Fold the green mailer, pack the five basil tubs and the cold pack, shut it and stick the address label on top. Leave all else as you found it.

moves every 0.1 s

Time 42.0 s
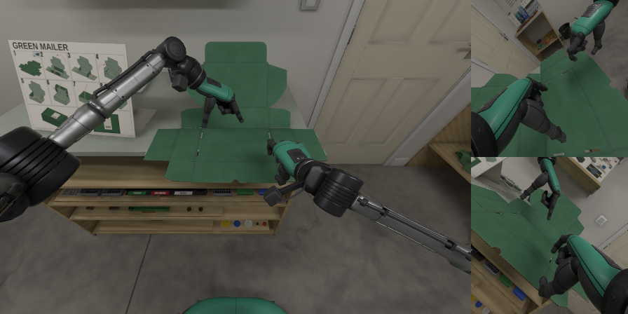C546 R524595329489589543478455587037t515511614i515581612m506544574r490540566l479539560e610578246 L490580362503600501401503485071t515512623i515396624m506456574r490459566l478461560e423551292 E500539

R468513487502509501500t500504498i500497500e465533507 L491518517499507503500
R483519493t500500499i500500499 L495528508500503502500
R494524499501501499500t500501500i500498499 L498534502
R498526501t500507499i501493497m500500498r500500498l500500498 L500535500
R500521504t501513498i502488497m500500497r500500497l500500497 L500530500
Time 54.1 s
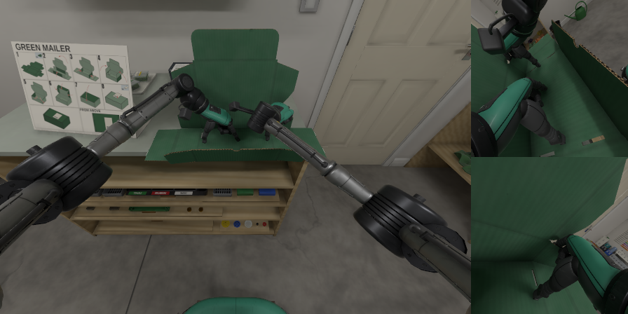C546 R535597382520592535550460577070t515488623i517603625m506543574r490540566l479539560e571576283 L488603369501600501400501491074t514514621i515394623m506456574r490459566l478461560e431557294 E500539

Ri499495501 Lt501494501
R500522502
R500522503i499496501 Lt502494502
L499520500i504510504
R500522503i500497501m499501501
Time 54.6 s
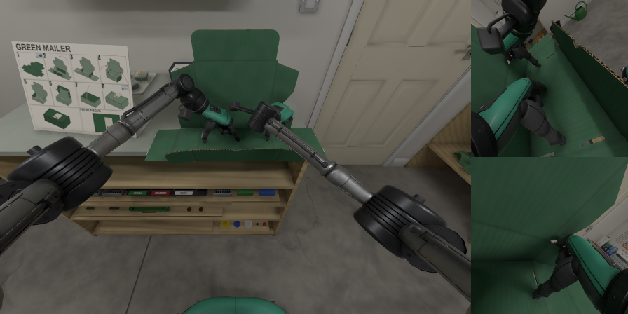C546 R535597383519592535550461577070t515489623i515603624m507543574r490540566l479539560e571576283 L488603369501600502400501491074t513515621i514395624m506456574r490459566l478461560e431558294 E500539

hold
Lt503493502i505508503
R501522503i500497501
Rt501498499
hold
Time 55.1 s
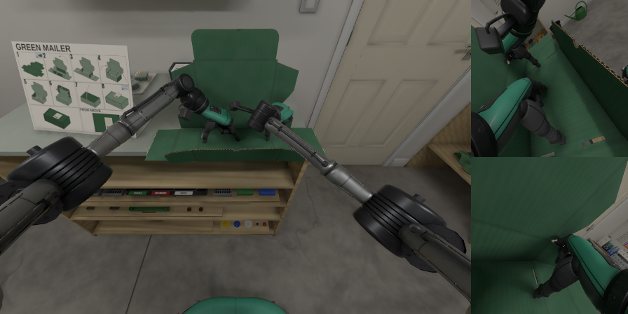C546 R535597382518592534550462578070t514489623i515605624m506544575r490540566l479539560e571576284 L488603369501600502400501491074t514514622i515395624m506456574r490459566l478461560e431558294 E500539

R501522503 Lt503494502i505508503
Rt502497499m500500499 L498520500
Lt504493502
Rt503499499
Rt504500500 Lt504494501
Rt505502500 Lt504494501
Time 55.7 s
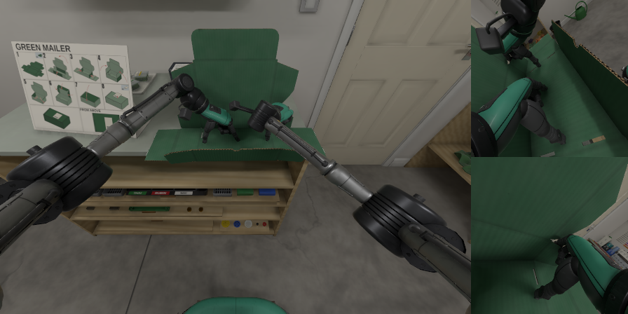C546 R535597382518593533549462578071t514489622i515606624m506544574r490540566l479539560e570576284 L488603369501600502400501491074t514514622i515395624m506456574r490459566l478461560e431558294 E500539

R501522502t502503501i501495502m501500500
Rt505502501 Li504508503
Rt502502501
Rt506501500
Rt503501500
hold
Rt501502500
Rt502502500 Lt505494502
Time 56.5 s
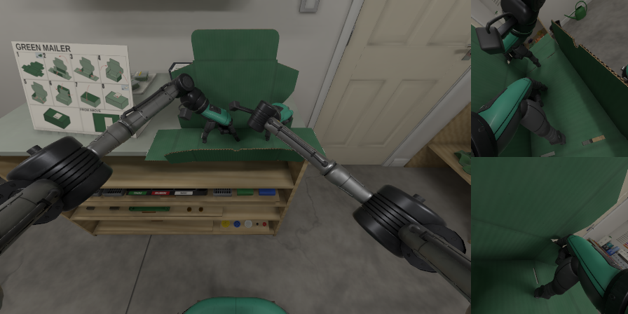C546 R535598382518593533550462578069t514491622i515606623m507544574r490540566l479539560e571576284 L488603369501600502400501491074t514514622i515394624m506456574r490459566l478461560e432557294 E500539

Ri502494502
Rt502502501
Rt503502501
Rt505501501
Ri501497501
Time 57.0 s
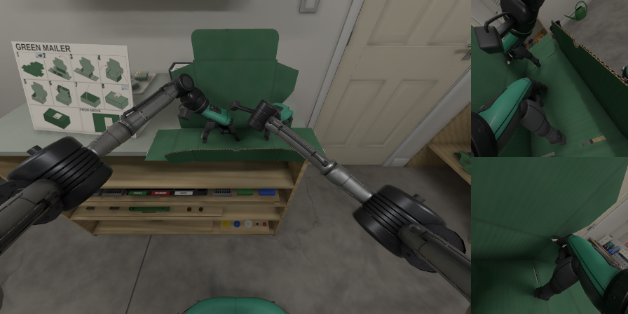C546 R535598382517593532550463579068t514491622i516603624m507544574r490540566l479539560e570576284 L488603369501600502400501491074t514514622i515395624m506456574r490459566l478461560e431558294 E500539

Ri501498501 Lt505494501i504507502
Ri500498501
Ri500498501
Rt504501500
Li504506502
Ri500495502 Li504505502
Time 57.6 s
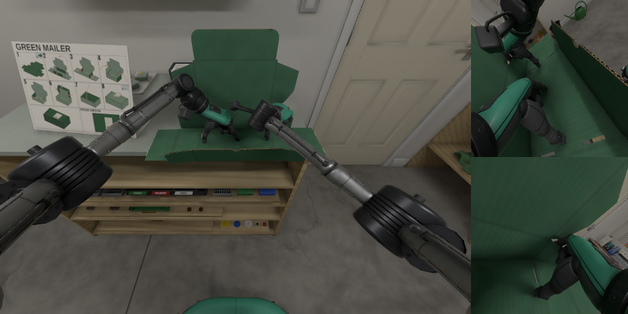C546 R535598382518593533549463579070t515491622i515607623m507544574r490540566l479539560e571576284 L488603369501600502400501491074t515514621i515395624m506456574r490459566l478461560e432557294 E500539

hold
Li505504501
Ri501495502 Lt506494501
Li505503501
hold
Li505502501
Ri501494502m499500500
Li504501500
hold
Li504501500
Rm500500501
Lt505495501i504500500
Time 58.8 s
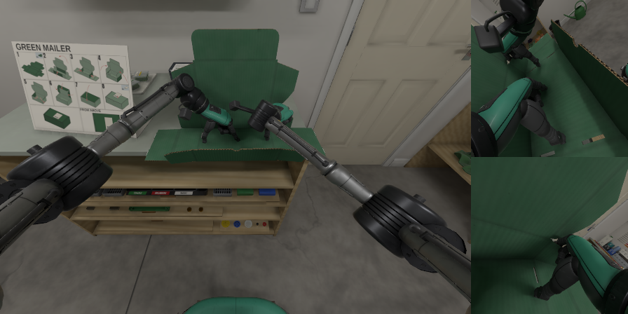C546 R535598382517593532549464579068t515491622i515604624m506543575r490540566l479539560e571576284 L488603369500600502400501491074t515514621i515393623m506456574r490459566l478461560e432557294 E500539

Ri501497501
hold
Rm501500500
Ri500498500 Li504499500
Lt504495502
hold
Ri500497501m499500500
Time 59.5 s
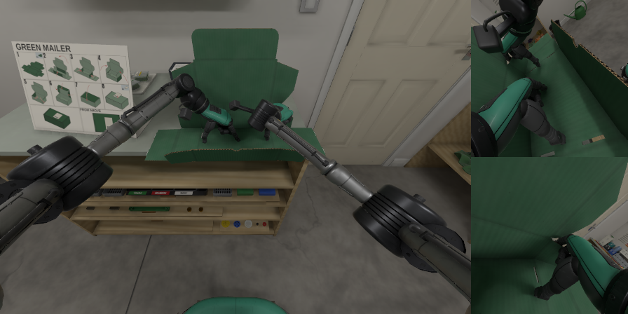C546 R534598382517593531549464579067t514492622i515603624m507543575r490540566l479539560e571576284 L488603369501600502400501491074t514514622i515393623m506456574r490459566l478461560e432557294 E500539

Ri500496501 Li505499499
R502522505i500494502
Ri500493502
R503522504i501492502
Ri501492502 Lt505495501i505498499
Ri501492502
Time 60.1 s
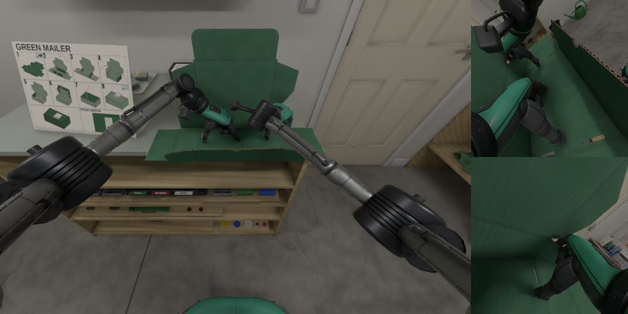C546 R535598382517593532549464579065t514491622i515599625m506543574r490540566l479539560e571576284 L488603369500600502400500491074t514513622i515393623m506456574r490459566l478461560e432557294 E500539

Ri501492502
Rm501501500
hold
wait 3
Li504498499
Rm499501501
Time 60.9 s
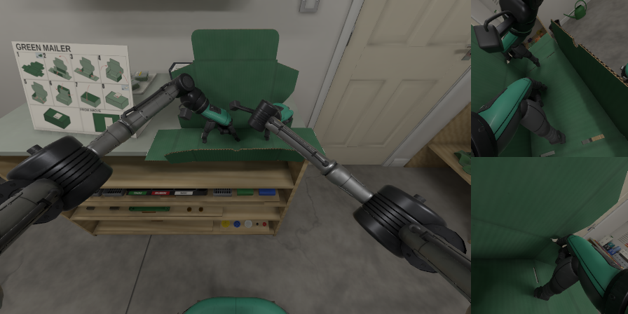C546 R535598382517593532549464579065t515491622i516597626m507543574r490540566l479539560e571576284 L488603369500600502400500491073t514513622i515393623m506456574r490459566l478461560e432557294 E500539

Rm499501502
hold
R501522505499500496500
R501521507498500496500 Li505497499
R501522508i499494501
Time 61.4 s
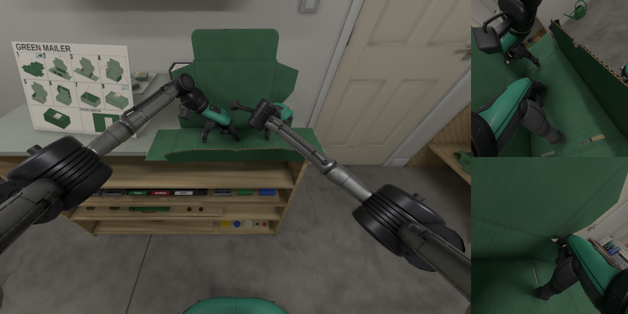C546 R535598382518593531549464579066t515490622i516598625m506544575r490540566l479539560e570576284 L488603369500600502400500491074t514513622i515393623m506456574r490459566l478461560e432557294 E500539

R502525507499500496500
R502526506
R502526505500500496500i500493502
L500521500
R502526505500500496500
Ri501491502
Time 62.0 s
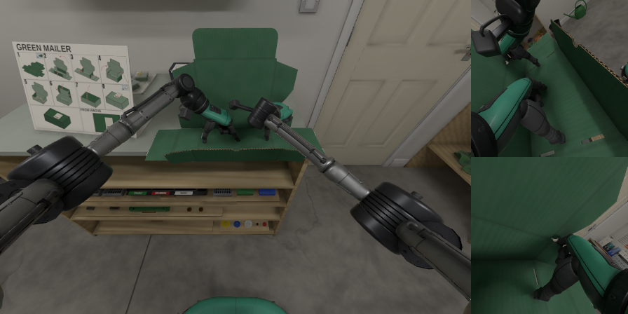C546 R535598383518594530549465580068t514488622i515600625m506544575r490540566l479539560e569575285 L488603369500600502400500491074t514513622i515392623m506456574r490459566l478461560e432557295 E500539

hold
R502525505
R502524505
Ri501492502
R502523505m500501500
Rm500501500
Rm499500500
Ri502492502m500500501
hold
Li505497499
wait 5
L500506503
